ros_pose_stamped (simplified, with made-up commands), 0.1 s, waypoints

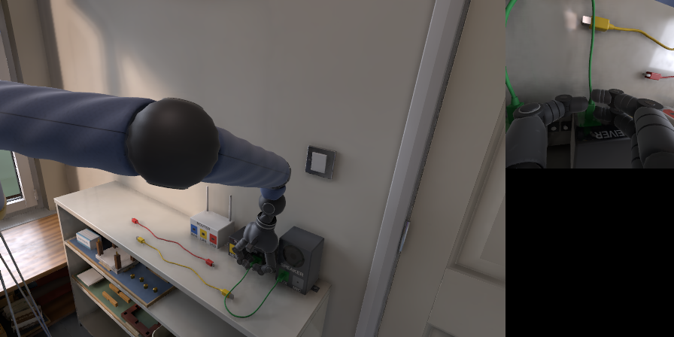R 693 -568 31, -1 22 -98, -20 96 22, 4, tips 0 -14 158, 15 10 159, -15 16 160. Camera 111 -1080 652, 69 64 -34, 69 -72 6
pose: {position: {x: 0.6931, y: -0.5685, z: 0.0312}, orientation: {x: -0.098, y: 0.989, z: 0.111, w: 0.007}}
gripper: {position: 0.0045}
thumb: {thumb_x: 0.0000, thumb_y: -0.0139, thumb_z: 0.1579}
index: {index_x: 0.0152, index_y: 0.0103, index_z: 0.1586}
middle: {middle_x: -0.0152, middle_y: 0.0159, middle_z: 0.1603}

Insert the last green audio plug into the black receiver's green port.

pose: {position: {x: 0.6917, y: -0.5681, z: 0.0301}, orientation: {x: -0.098, y: 0.989, z: 0.111, w: 0.007}}
gripper: {position: 0.0161}
thumb: {thumb_x: 0.0000, thumb_y: -0.0209, thumb_z: 0.1589}
index: {index_x: 0.0152, index_y: 0.0193, index_z: 0.1606}
middle: {middle_x: -0.0152, middle_y: 0.0189, middle_z: 0.1603}
